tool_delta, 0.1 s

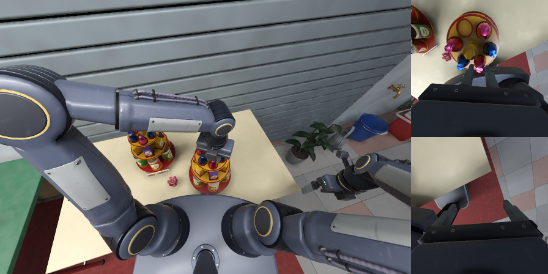R 438 574 134, 0 100 0, 100 0 -7, 110. L 30 495 236, 0 100 -1, 95 0 -32, 26. Base. Head 0 56. Camera 795, 0 83 56, 100 0 0

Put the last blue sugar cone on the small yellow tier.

R500500500 L499485483500501500500 B500500500 E500500
